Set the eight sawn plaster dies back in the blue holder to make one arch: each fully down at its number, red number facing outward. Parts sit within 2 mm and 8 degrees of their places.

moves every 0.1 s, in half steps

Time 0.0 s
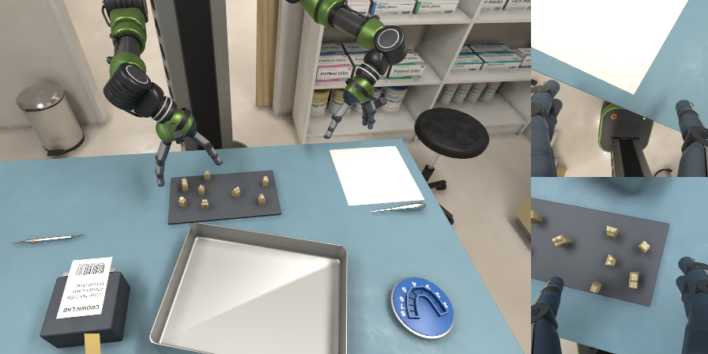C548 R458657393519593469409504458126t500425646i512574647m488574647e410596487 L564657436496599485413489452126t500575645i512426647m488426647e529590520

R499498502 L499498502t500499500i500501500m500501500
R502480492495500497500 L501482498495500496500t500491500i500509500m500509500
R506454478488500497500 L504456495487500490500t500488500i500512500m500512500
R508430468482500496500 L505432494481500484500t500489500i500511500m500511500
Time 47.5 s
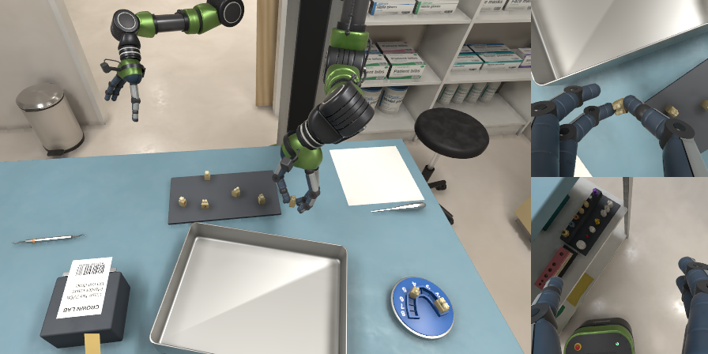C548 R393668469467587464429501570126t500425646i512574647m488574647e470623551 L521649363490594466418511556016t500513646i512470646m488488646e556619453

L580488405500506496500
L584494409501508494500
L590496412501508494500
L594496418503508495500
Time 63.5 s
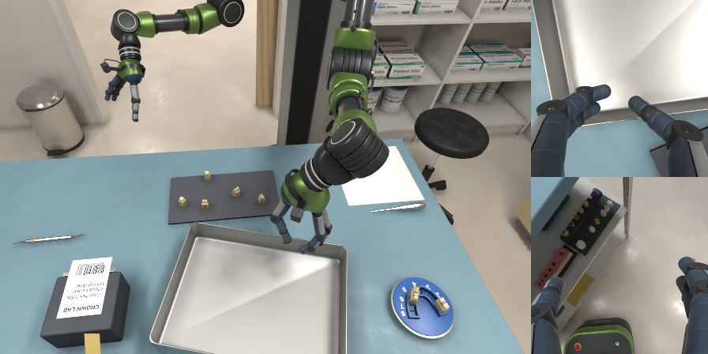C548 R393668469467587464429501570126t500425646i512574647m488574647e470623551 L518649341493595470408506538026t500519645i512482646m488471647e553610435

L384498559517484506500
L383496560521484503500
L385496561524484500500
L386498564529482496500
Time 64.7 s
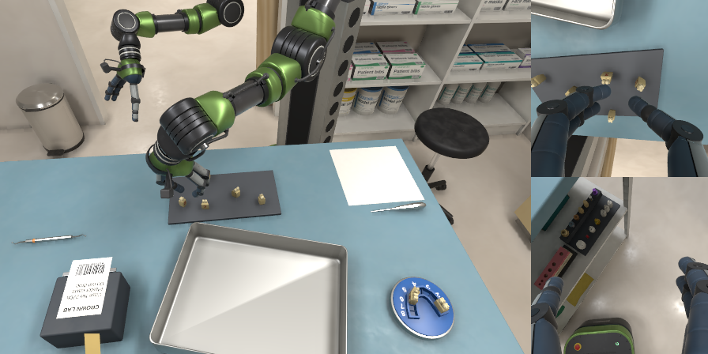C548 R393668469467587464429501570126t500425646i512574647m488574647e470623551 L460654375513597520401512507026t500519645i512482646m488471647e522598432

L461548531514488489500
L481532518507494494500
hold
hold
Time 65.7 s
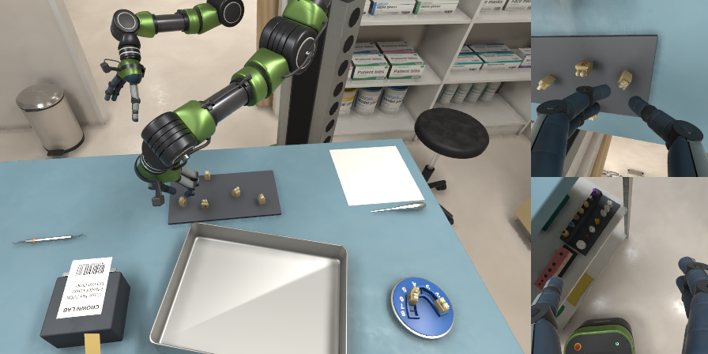C548 R393668469467587464429501570126t500425646i512574647m488574647e470623551 L453662381518594529402518502026t500519645i512482646m488471647e516593430

L504498502
hold
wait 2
L502510501500498500500
L500520500
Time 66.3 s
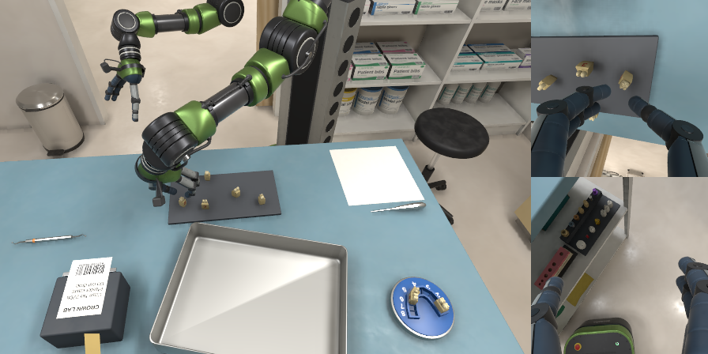C548 R393668469467587464429501570126t500425646i512574647m488574647e470623551 L454662381518594529402518502026t500519645i512482646m488471647e516593430

L500528500503498499500
L500528500
L502524501500500500500
L504518502
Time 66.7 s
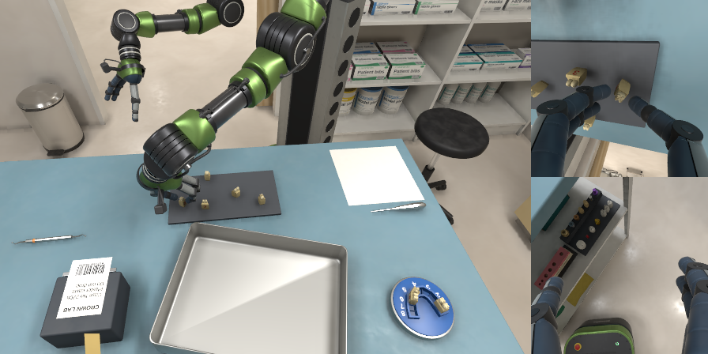C548 R393668469467587464429501570126t500425646i512574647m488574647e470623551 L453668380519593530402519501026t500519645i512482646m488471647e515590427

hold
hold
hold
Lt500493500i500507500
hold
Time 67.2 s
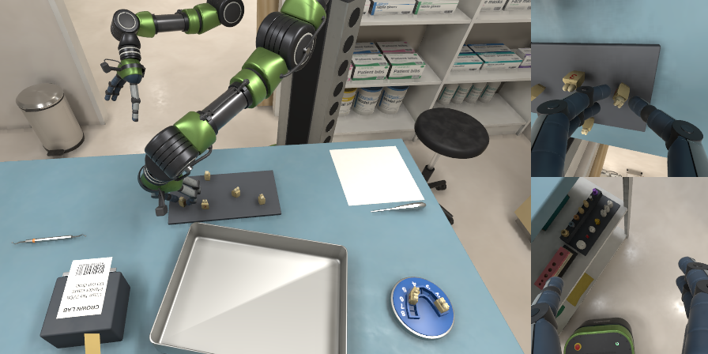C548 R393668469467587464429501570126t500425646i512574647m488574647e470623551 L453669380518594530402519501024t500518645i512483647m488471647e515590427

hold
Lt500498500
Lt500498500i500504500
Lt500497499i500505499
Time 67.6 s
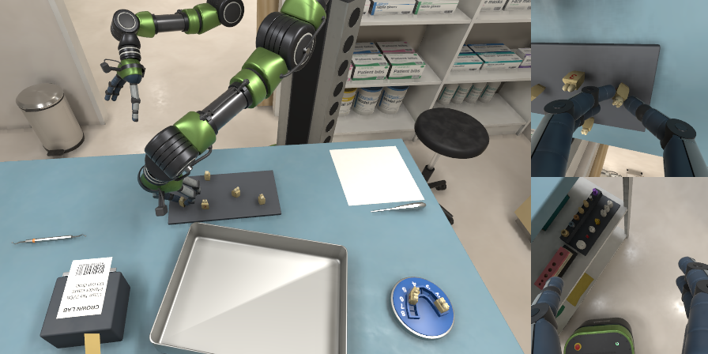C548 R393668469467587464429501570126t500425646i512574647m488574647e470623551 L453669380518594530402519501017t500513646i512487647m488471647e515590427

Lt500496499i500507499
Lt500495499i500508498
Li500508497
Lt500495498i500508496
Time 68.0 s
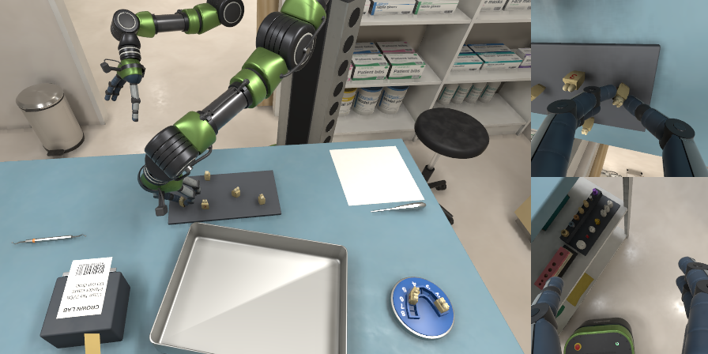C548 R393668469467587464429501570126t500425646i512574647m488574647e470623551 L453669380518594530402519501016t500513646i512488648m488471647e515590427

hold
hold
L501484503
L501470503
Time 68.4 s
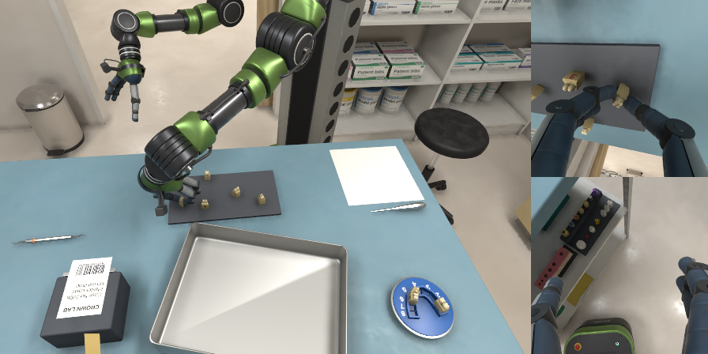C548 R393668469467587464429501570126t500425646i512574647m488574647e470623551 L453668380518594530402519501016t500512646i512488647m488471647e515590427

L503454504498502504500
L504448502495506506500
L509446500488512512500
L511446496481520518500
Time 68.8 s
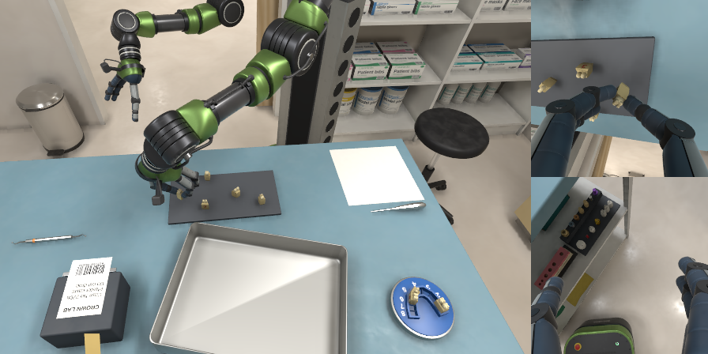C548 R393668469467587464429501570126t500425646i512574647m488574647e470623551 L454660380516595526401515504016t500512646i512488647m488471647e518595431

L519446491477526520500
L526446483475528521500
L534454474474532519500
L539466468474532517500
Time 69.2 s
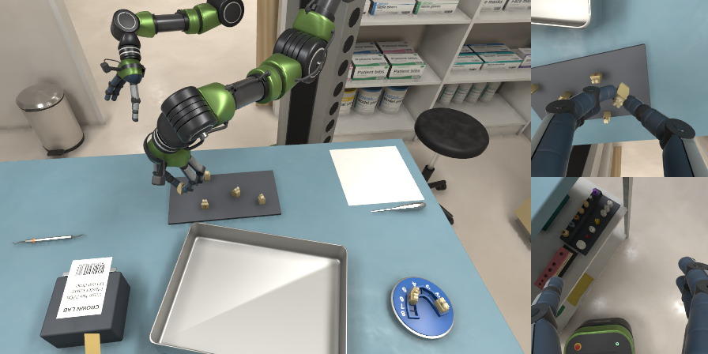C548 R393668469467587464429501570126t500425646i512574647m488574647e470623551 L457650377506599508402504520016t500512646i512488647m488471647e525603436

L549480461474534514500
L554490459475536510500
L560494453474538508500
L566498449474538503500
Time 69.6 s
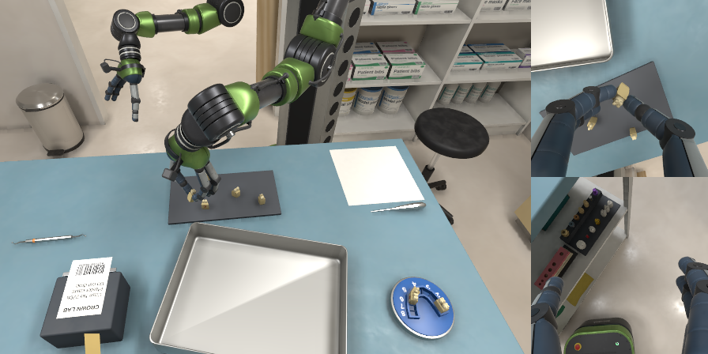C548 R393668469467587464429501570126t500425646i512574647m488574647e470623551 L466648368498600492409501541016t500512646i512488647m488471647e531606437

L571498447475538502500
L575500444477538498500
L579500444476538495500
L582500443477538493500
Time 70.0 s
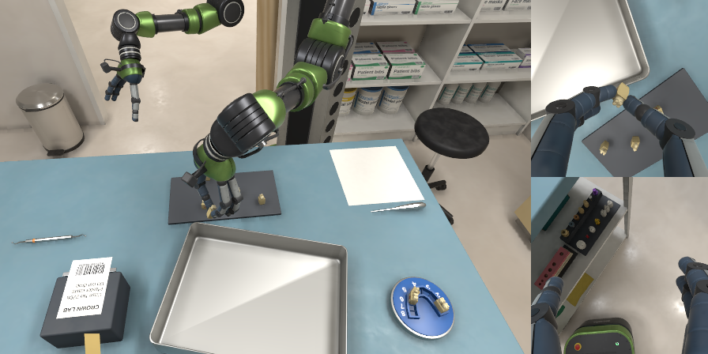C548 R393668469467587464429501570126t500425646i512574647m488574647e470623551 L477648359494598479419508559016t500512646i512488647m488471647e536607435

L585500445477540492500
L585498445478540490500
L586498448479540488500
L588498448481538484500
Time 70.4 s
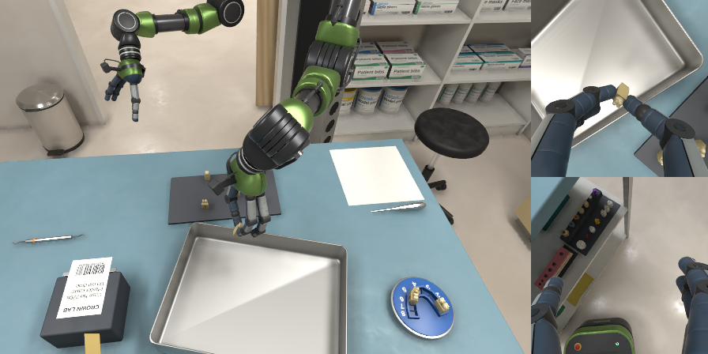C548 R393668469467587464429501570126t500425646i512574647m488574647e470623551 L495648347491593466440523577016t500512646i512488647m488471647e541606432

L590498449480538482500
L591498452480538482500
L592498455482538481500
L591498456486538478500
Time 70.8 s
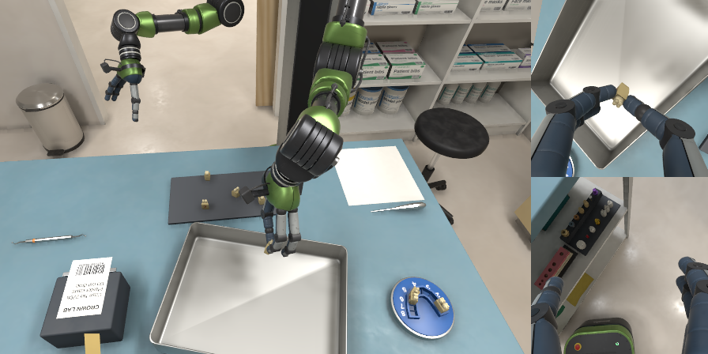C548 R393668469467587464429501570126t500425646i512574647m488574647e470623551 L511648337492590456463538585016t500512646i512488647m488471647e546605428

L593496457487538476500
L592496459490538475500
L593496462491538476500
L592496464494538475500
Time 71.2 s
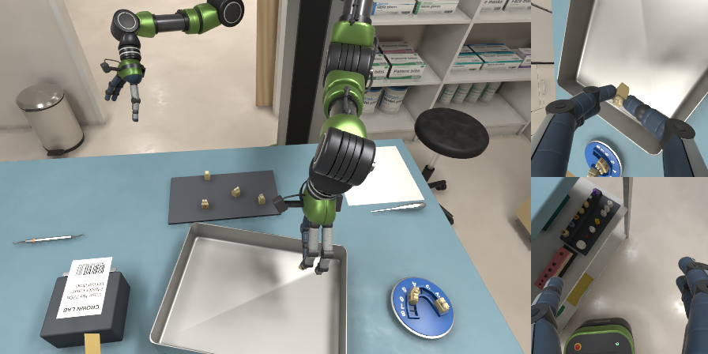C548 R393668469467587464429501570126t500425646i512574647m488574647e470623551 L526648329493588452487547587016t500512646i512488647m488471647e550602424

L593496466494538475500
L590496469497538474500
L589498471498538475500
L586500472503540475500
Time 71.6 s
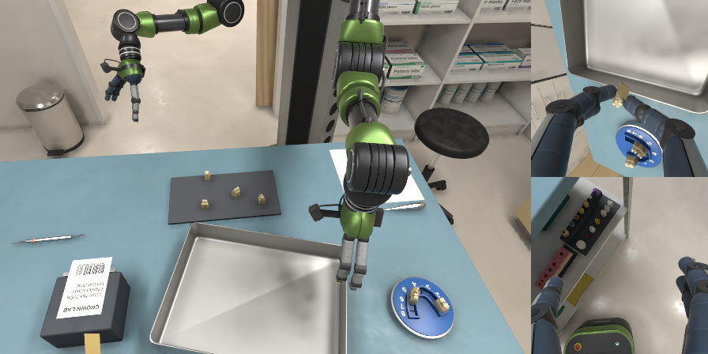C548 R393668469467587464429501570126t500425646i512574647m488574647e470623551 L545648322494587451519549585016t500512646i512488647m488471647e554599419

L584504477505540476500
L581506478505540476500
L577508481506540478500
L575510482506540478500
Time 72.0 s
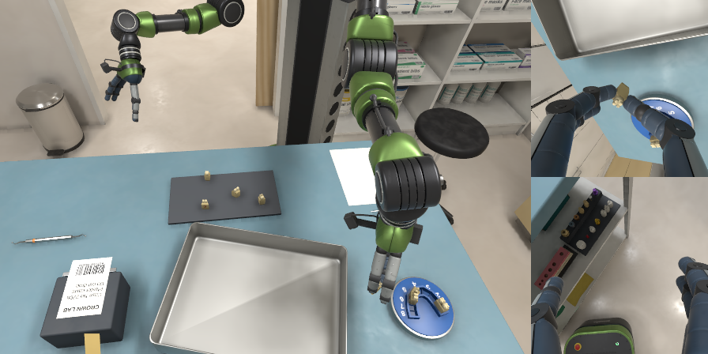C548 R393668469467587464429501570126t500425646i512574647m488574647e470623551 L559649317495589456547541578016t500512646i512488647m488471647e558594415

L572512483508540479500
L569514486507542481500
L561514489506542483500
L556518493506542483500
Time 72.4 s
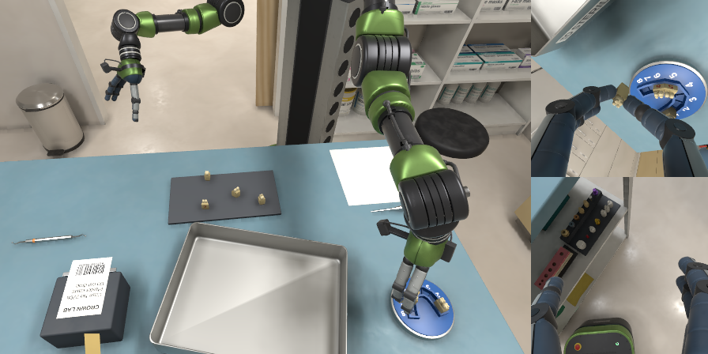C548 R393668469467587464429501570126t500425646i512574647m488574647e470623551 L572653314494592461570531564016t500512646i512488647m488471647e562590411

L545518493503540484500
L537518495502536486500
L527514499501532487500
L518510500502526490500
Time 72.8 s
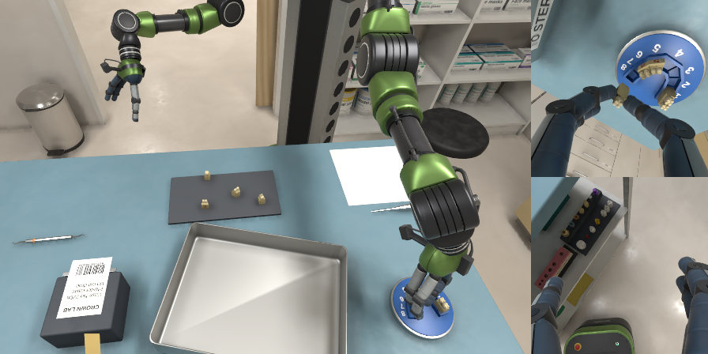C548 R393668469467587464429501570126t500425646i512574647m488574647e470623551 L579656312494593465586523546016t500512646i512488647m488471647e564589410

hold
L504500502499506497500
hold
hold
